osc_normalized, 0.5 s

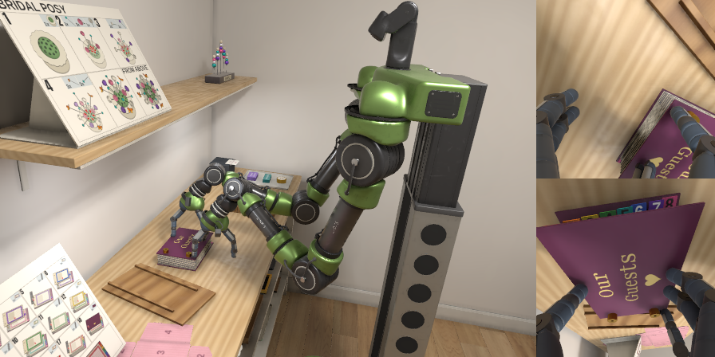R 634 -46 64, -3 41 -91, -100 2 4, 92, tips 0 -55 146, 12 55 146, -12 53 147. L 509 34 62, 0 0 -100, 93 36 0, 110, tips 0 64 146, 12 -64 147, -12 -63 147. Base. Camera 155 1094 760, 17 -92 -36, -98 -20 6

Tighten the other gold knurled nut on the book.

[0.000, 0.002, 0.000, 0.000, 0.000, 0.000, -0.44, 0.000, 0.000, 0.000, 0.000, 0.000, 0.000, 0.000, 0.000, 0.000, 0.145, 0.014, 0.000, 0.000, 0.000, 0.000, -0.77, 0.000, 0.000, 0.000, 0.000, 0.000, 0.000, 0.000, 0.000, 0.000, 0.000, 0.000, 0.000]
